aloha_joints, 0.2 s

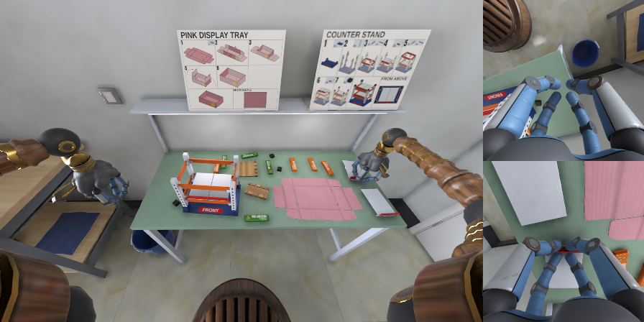R joints 68 76 -92 66 78 -82 -37, 690 -679 41, 0 0 -100, 81 58 0, 19, tips 0 -20 178, 19 0 179, -1 19 179, -19 0 179. L joints 93 97 -98 124 91 -79 -35, 474 519 188, 0 1 -100, -42 91 1, 22, tips 0 21 179, 21 0 178, 0 -20 179, -21 0 179. Torso joints 319. Base. Head 0 46. Camera 116 0 765, 70 0 -72, 0 -100 0
[1.619, 1.697, -1.711, 2.158, 1.595, -1.387, -0.607, 0.11, 0.000, 0.021, 0.179, 0.021, 0.000, 0.178, 0.000, -0.020, 0.179, -0.021, 0.000, 0.179, 1.189, 1.328, -1.605, 1.146, 1.363, -1.440, -0.646, 0.10, 0.000, -0.020, 0.178, 0.019, 0.000, 0.179, -0.001, 0.019, 0.179, -0.019, 0.000, 0.179, 0.319, 0.000, 0.000, 0.000, 0.000, 0.799]

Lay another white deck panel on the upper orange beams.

[1.619, 1.697, -1.711, 2.159, 1.595, -1.387, -0.606, 0.11, 0.000, 0.021, 0.178, 0.021, 0.000, 0.178, 0.000, -0.021, 0.179, -0.021, 0.000, 0.179, 1.187, 1.316, -1.609, 1.136, 1.352, -1.429, -0.650, 0.10, 0.000, -0.019, 0.179, 0.019, 0.000, 0.178, -0.001, 0.019, 0.179, -0.019, 0.000, 0.178, 0.319, 0.000, 0.000, 0.000, 0.000, 0.799]
